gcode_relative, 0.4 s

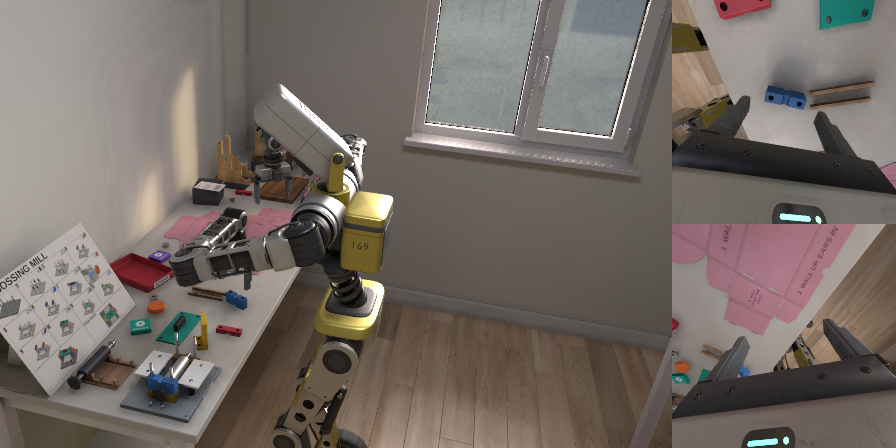R 330 -370 231, -1 0 -100, -71 -70 1, 104. L 329 -24 97, 0 1 -100, 92 -39 -1, 90. Base. Camera -282 1430 1072, 19 -88 -44, -97 -24 6

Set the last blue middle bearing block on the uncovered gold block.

T2 G91 G1 X0.3 Y-7.7 Z-25.1 A-0.2 B-0.1 C-0.3 S90.2
